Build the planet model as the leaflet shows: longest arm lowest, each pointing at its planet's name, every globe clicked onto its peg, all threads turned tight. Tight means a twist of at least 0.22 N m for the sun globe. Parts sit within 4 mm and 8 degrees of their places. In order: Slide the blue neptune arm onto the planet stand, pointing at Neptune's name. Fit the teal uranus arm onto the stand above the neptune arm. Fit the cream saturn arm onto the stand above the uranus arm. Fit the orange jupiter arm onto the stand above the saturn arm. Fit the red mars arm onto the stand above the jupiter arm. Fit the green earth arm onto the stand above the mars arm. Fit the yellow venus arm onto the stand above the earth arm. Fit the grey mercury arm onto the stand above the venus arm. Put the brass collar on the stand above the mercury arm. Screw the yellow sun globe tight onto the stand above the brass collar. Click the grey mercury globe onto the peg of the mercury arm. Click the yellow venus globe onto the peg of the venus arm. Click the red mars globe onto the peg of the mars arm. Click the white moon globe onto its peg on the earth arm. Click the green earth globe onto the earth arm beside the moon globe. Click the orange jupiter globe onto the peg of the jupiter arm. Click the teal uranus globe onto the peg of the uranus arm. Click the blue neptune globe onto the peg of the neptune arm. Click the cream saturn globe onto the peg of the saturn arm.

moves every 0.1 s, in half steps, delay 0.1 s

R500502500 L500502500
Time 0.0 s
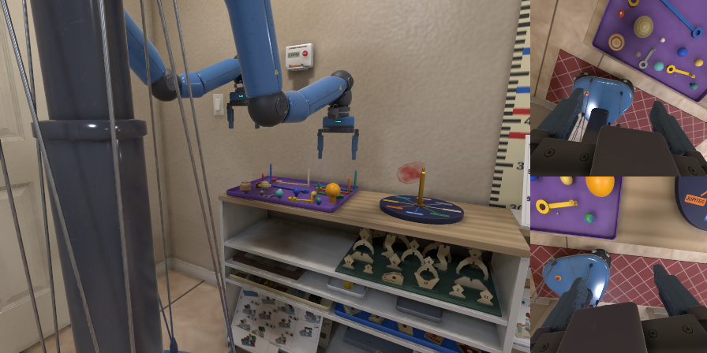C512 R556534486500600500597500476094e500495432 L479512536500600500597500476094e423477484

R500492500 L492502500506498494500
R500476500501500499500 L477502498512496487500
R487474488503500497500 L447502491515490484500
R468484470504500496500 L415504485512484487500
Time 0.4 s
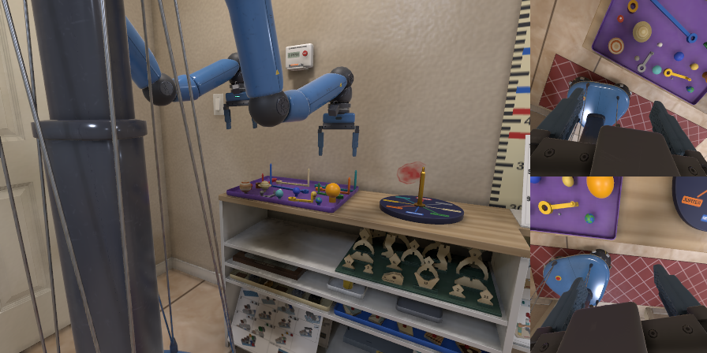C512 R555530485501600501597499476094e499495431 L473512536508599508598494479094e415483478

R463494464504500496500 L392508480508482491500
R467498468 L381512477507480493500
R477502478 L376516476506478497500
R487504488500500500500 L378520477503478500500
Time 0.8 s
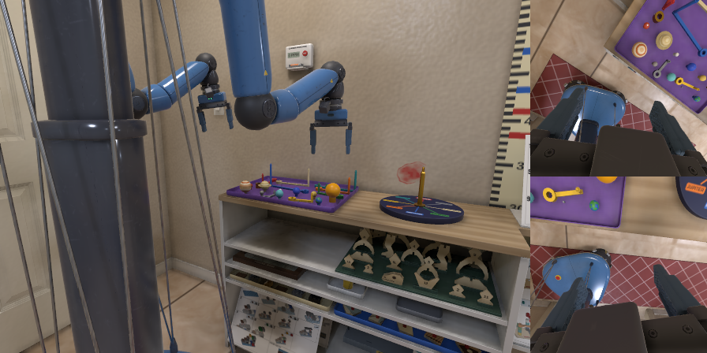C512 R549528479503600503597498476094e493496425 L451513531512598515599489492094e401491469

R494504494 L378524477501478501500
L376524476499478501500
L374522476496478504500
R499502499 L372522474496478507500
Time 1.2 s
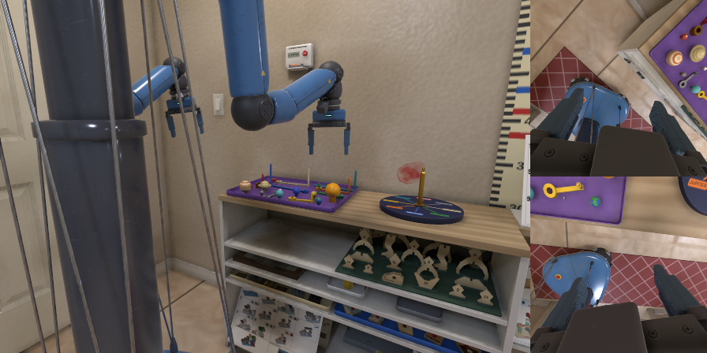C512 R548529477503600503597498476094e491497423 L423517526510598517599489508094e387496454

L374522473496478507500
L375524474494478506500
L375524474492478506500
L374522476492476506500
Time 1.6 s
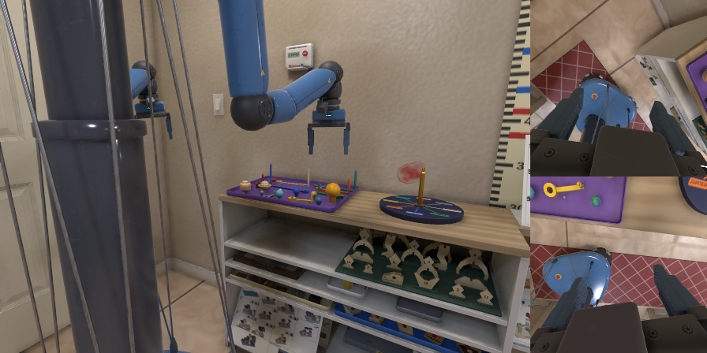C512 R547529477503600503597498476094e491497423 L392522520503599513596493527094e381497439

L372522474492476506500
L374524473492478506500
L374524473493478504500
L374522473493478504500
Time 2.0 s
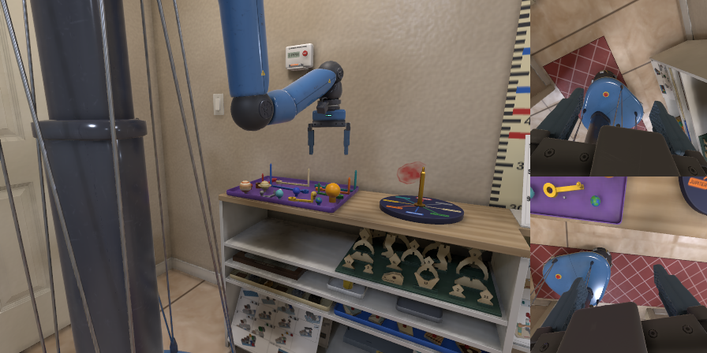C512 R547529477503600503597498475094e491497423 L364526514499600508590497544094e384496436

L378520474493478502500
L386520477493480502500
L408518481494484500500
L438514487496490501500
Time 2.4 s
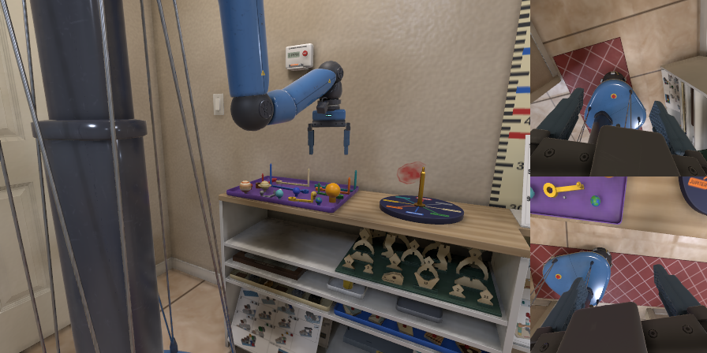C512 R547529477503600503597498476094e491497423 L343529509499600504583499555094e384497441

L466508495497494503500
L487504499499498501500
L497502500
hold
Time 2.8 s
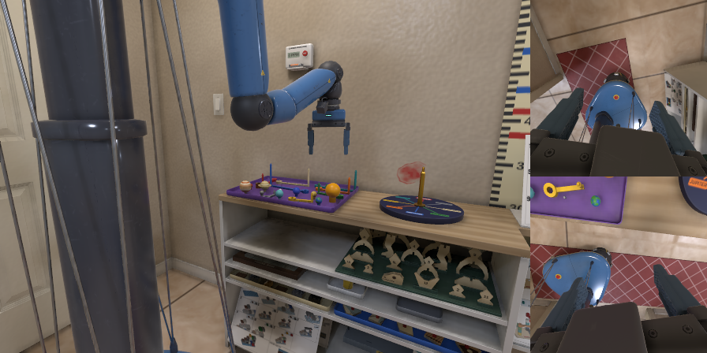C512 R547529477503600503597498476094e491497423 L336530508498600503581500558094e382497444

hold
hold
hold
R500504500 L499504501
hold
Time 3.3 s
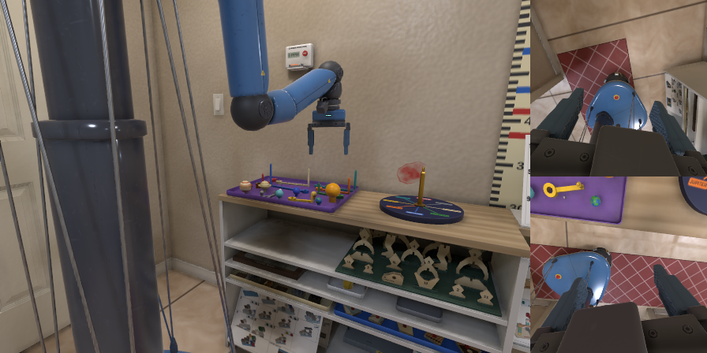C512 R547529477503600503597498476094e491497423 L336530508498600503581500558094e382497444

L500504500
hold
hold
B501500501
B505497509
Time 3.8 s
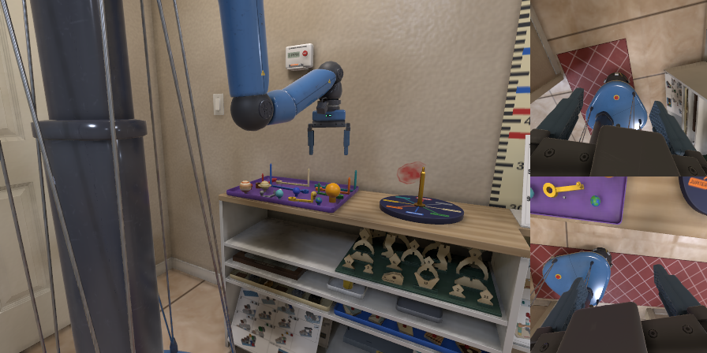C512 R547529477503600503597498476094e491497423 L336531508498600503581500558094e382497445

B512491522
B520486535
B527482546
B533480555
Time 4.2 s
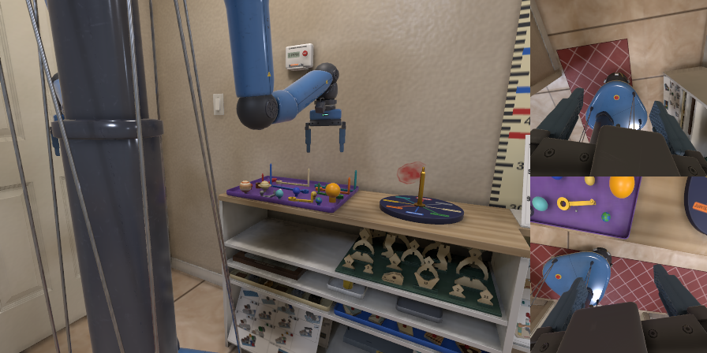C512 R547529495503600504599498486094e496497436 L334531504498600503575500566094e386497446

B536478560
B536476561
B534478560
B531481556
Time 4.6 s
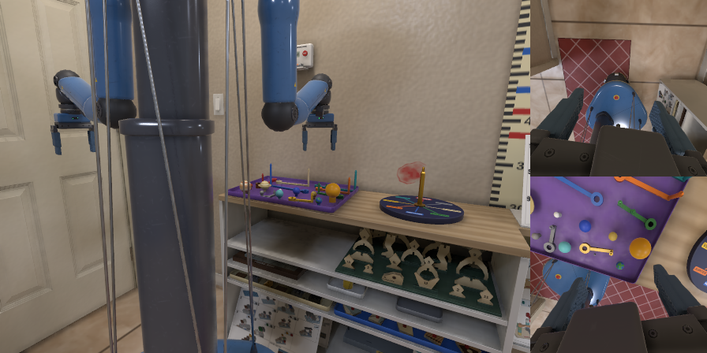C512 R548532528501600503600499502094e502497453 L336530502496600501563502577094e391497451

B526485546
R487494490 B519489535
B512493521
hold
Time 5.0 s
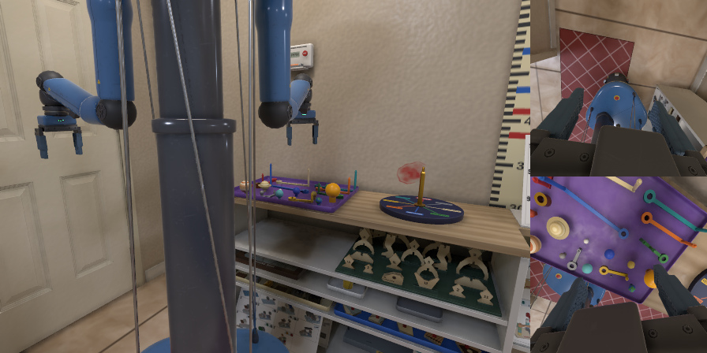C512 R536529549502600504599497515094e504497474 L329531496498600502552500585094e395497455

hold
hold
hold
hold
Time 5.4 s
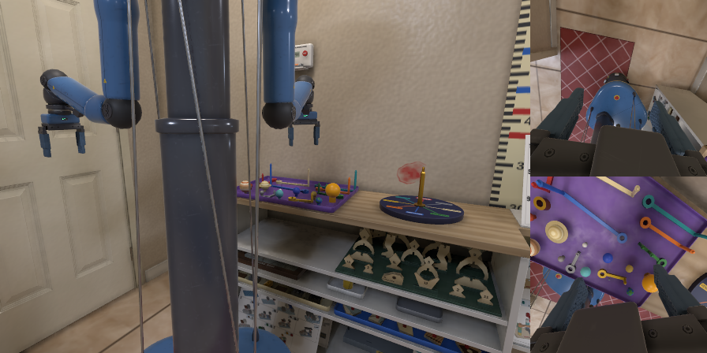C512 R537529549501600504599498515094e504497474 L331530495497600502552500585094e396497455

hold
hold
hold
hold
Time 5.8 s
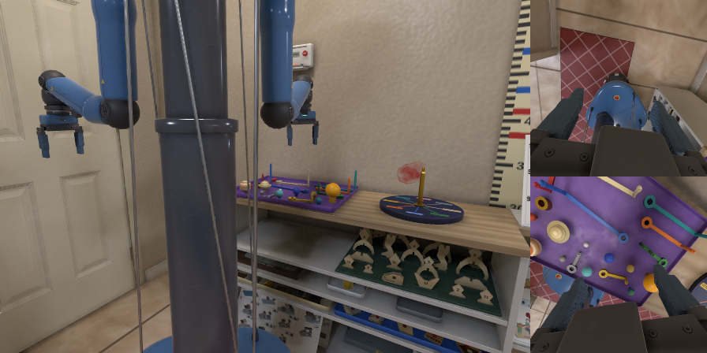C512 R537529550502600504599498515094e504497474 L330531496497600502552500585094e395497455

hold
R493498502501488499460 L494504494
R492502511501474499460
R488516521499454499460
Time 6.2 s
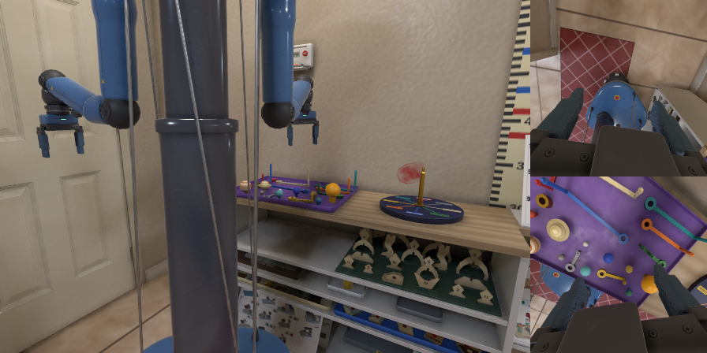C512 R536529551502600505597497525089e504497475 L330531495497600502552500585094e396497455

R485538530494434500460
R485566533493428502460
R485590530494432500462
R488600521499452499500
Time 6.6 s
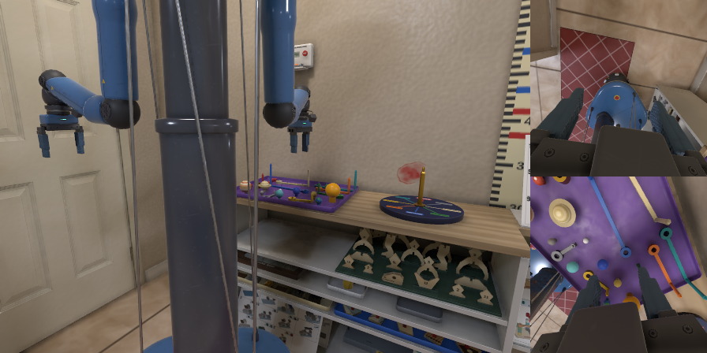C512 R534543558500600500572500569039e506496480 L331530496497600502552500585094e396497455

R492598509501472499500
R494570500
R497540497
R497520497501500501500
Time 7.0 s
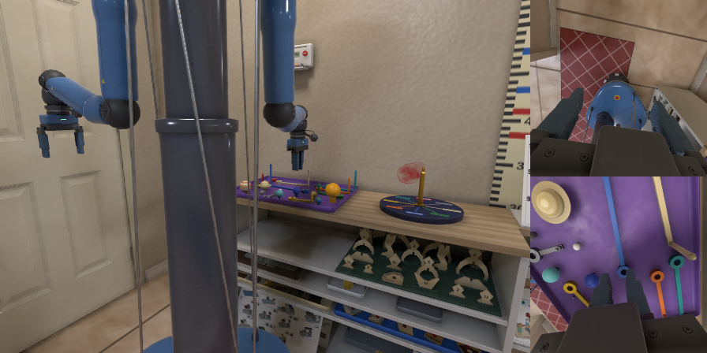C512 R533559560500600500563500578022e506496480 L330531495497600502552500585094e396497455

R497512497
hold
hold
hold
hold
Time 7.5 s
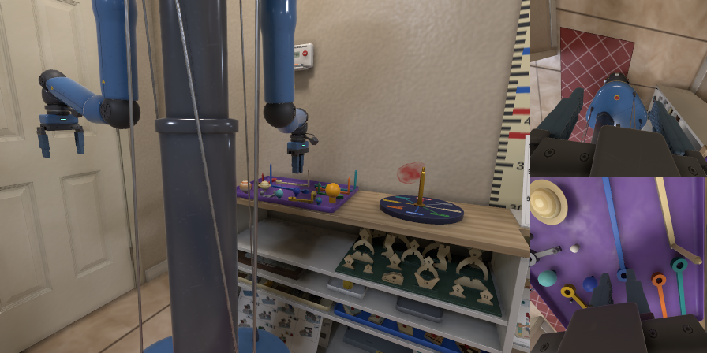C512 R533560560500600500563500578022e506496480 L330531495497600502552500585094e396497455

hold
R496498496
hold
R496500496
hold
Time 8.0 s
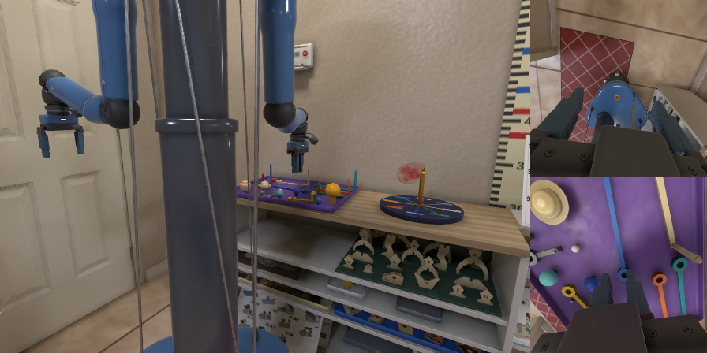C512 R533560559500600500563500578022e506496480 L330531495497600502552500585094e396497455

hold
R497502497 L497504497
R497512497e512506528 L497514497e510510496
R497526497e512522528 L497530497e510526496
R499536499e512534528 L499540499e508538494
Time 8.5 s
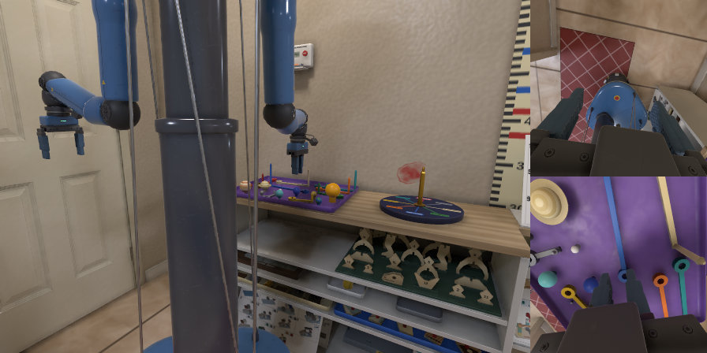C512 R533562559499600500563500578022e506497480 L330532495497600502552500585094e396498455

R499536499e512536528 L497538500e507540496
R497526497e510526527 L496528499e507528496
R497510497
L497504497
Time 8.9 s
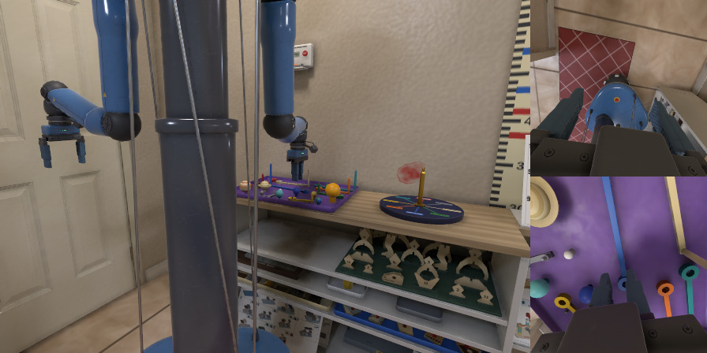C512 R533568560500600500563500578022e506505480 L330539495497600502552500585094e396505455

hold
hold
hold
R499518501
R500534503499500499500
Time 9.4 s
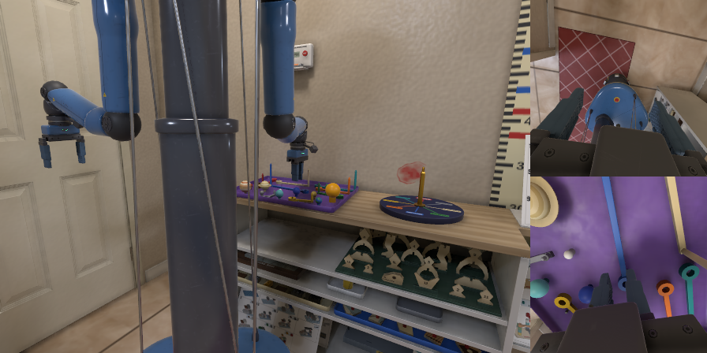C512 R533569560500600501563500578022e506505480 L330539495497600502552500585094e396505455

R501538504
R501536504
R500530503501498499500
R499522499
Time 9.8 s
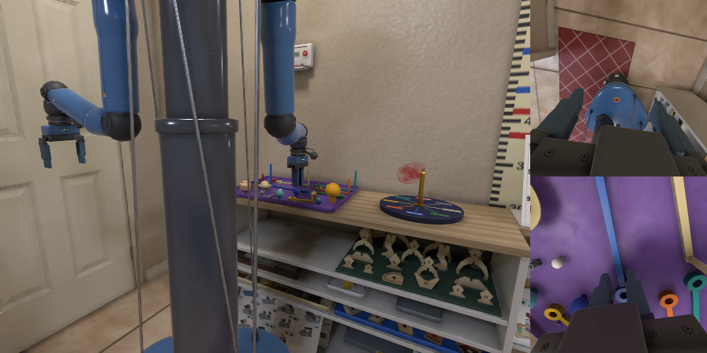C512 R534576561500600500563500578022e507504483 L330539495497600502552500585094e396505455

R497516497
R497512497
R497506497
hold
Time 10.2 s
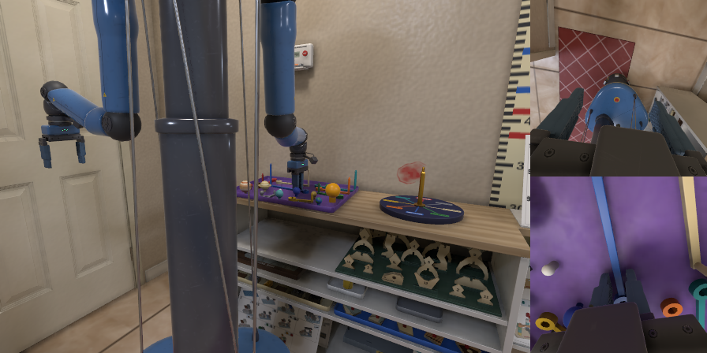C512 R534580561500600500562500578022e507504483 L330539495497600502552500585094e396505455

hold
R497500497500500500478
hold
hold
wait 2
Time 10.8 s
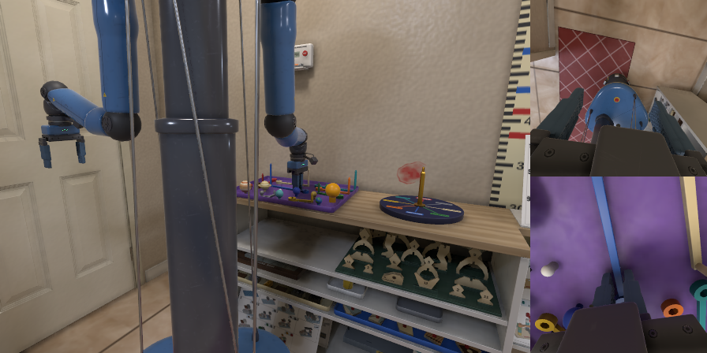C512 R534581561500600500562500578010e507504483 L330539495497600502552500585094e396505455

hold
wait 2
R497482497
R501460496500504500500
R510428487500520500500
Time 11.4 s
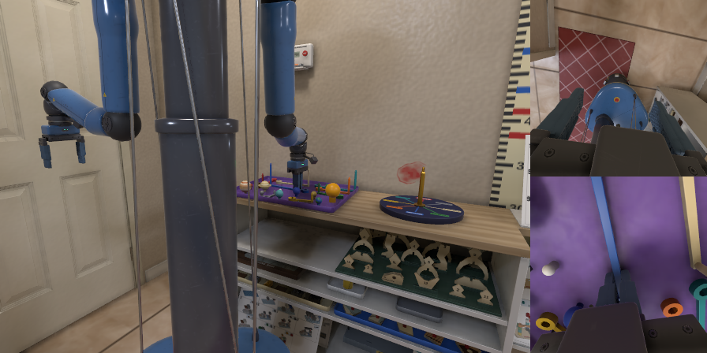C512 R534579561500600500562500578009e507504483 L330539495497600502552500585094e396505455

R522398477500538500500
R538386467500558500500
R550386457500574500500
R558396451501586499500
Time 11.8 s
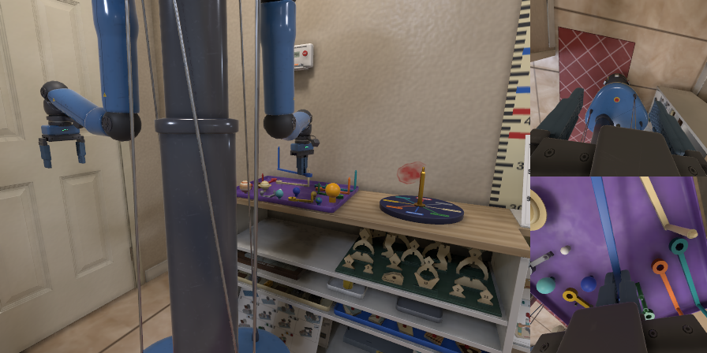C512 R541555556500600501585499552009e506505478 L330539495497600502552500585094e396505455

R563412449504592499500
R564442448506596497500
R565470446506598497500
R567490445506598500500
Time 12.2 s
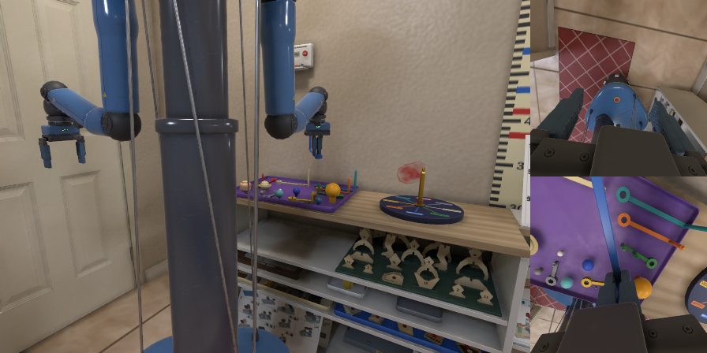C512 R553539546502600503600498494009e507505477 L330539495497600502552500585094e396505455

R567498445503598503500
R567502445501596501500
R565502444501596501500
R565500444503596503500
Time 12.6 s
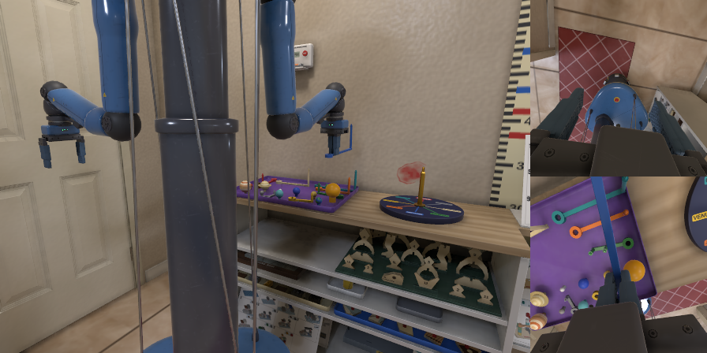C512 R568538535504600504569500427009e508505476 L330539495497600502552500585094e396505455

R567500445503596503500
R565500444501596501500
R564500445501596501500
R564500445501596501500
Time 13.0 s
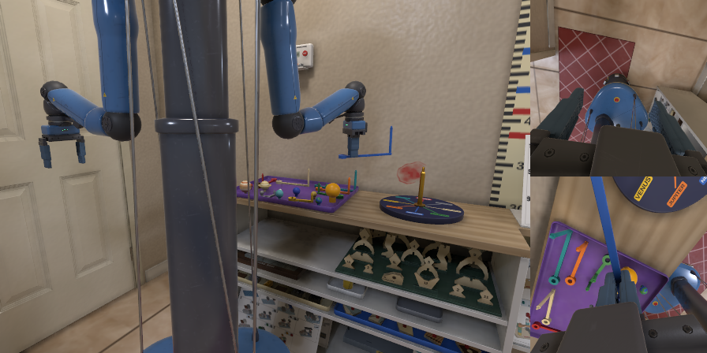C512 R583538523504600503501503400009e513505477 L330539495497600502552500585094e396505455

R564500445501596501500
R564500445500596503500
R564500445500596503500
R564498445500596503500
